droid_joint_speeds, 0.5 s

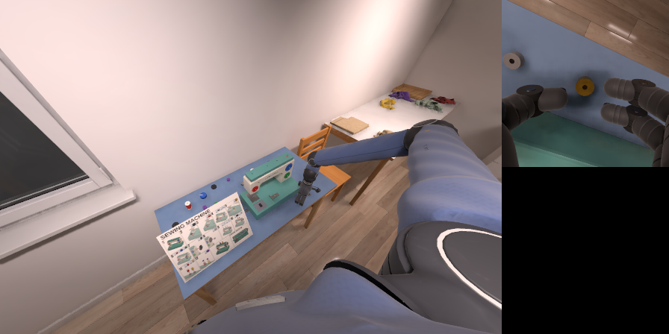R joints 74 62 -118 88 -48 -6 -10, 623 -581 780, -2 0 -100, -59 81 1, 36, tips 0 -30 159, 15 28 160, -15 28 160. Torso joints 927. Base. Head -20 45. Camera 132 -38 1745, 66 -24 -71, -34 -94 0

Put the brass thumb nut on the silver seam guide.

[-0.11, -0.07, 0.01, -0.12, 0.09, 0.02, -0.03, 0.77, 0.000, 0.000, 0.000, 0.000, 0.000, 0.000, 0.000, 0.000, 0.000, 0.000, 0.000, 0.000, 0.000, 0.00, 0.00]
